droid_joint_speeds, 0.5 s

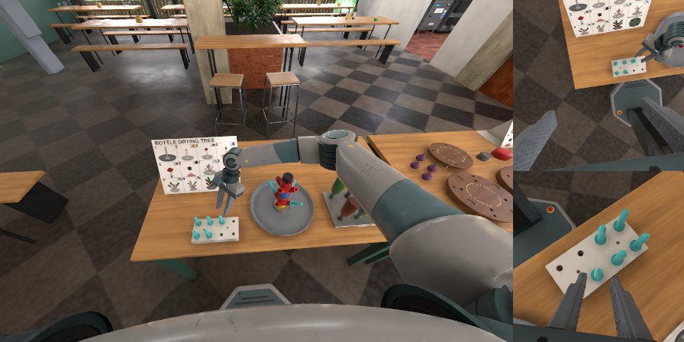R joints 72 8 -103 83 -84 61 -65, 495 119 131, -29 29 -91, 71 71 0, 36. L joints -8 138 32 102 140 -94 32, 447 359 723, 0 0 -100, 0 -100 0, 128. Torso joints 878. Base. Camera 132 -3 819, 64 -5 -77, -7 -100 0

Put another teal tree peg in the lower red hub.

[-0.13, -0.08, -0.05, -0.13, -0.08, -0.08, -0.02, 0.72, 0.00, 0.00, 0.00, 0.00, 0.00, 0.00, 0.00, 0.00, 0.000, 0.000, 0.000, 0.000]
